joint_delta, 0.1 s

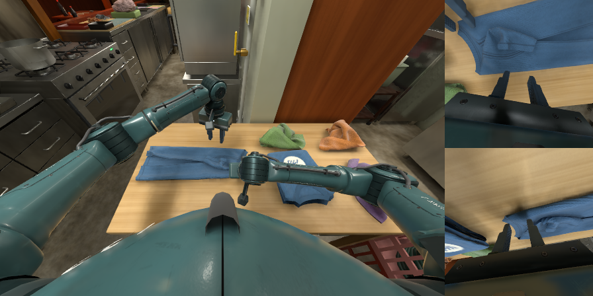R joints 52 31 -82 122 24 -93 84, 410 -77 839, 52 0 -85, 0 100 0, 33. L joints 69 8 -67 69 64 -99 32, 530 26 895, 0 0 -100, 37 93 0, 39. Torso joints 391. Base. Head 0 49. Camera 107 0 1316, 66 0 -75, 0 -100 0

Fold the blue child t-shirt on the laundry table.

R499500500499499501500500 L505459489452495517579497 B500500500 E500500
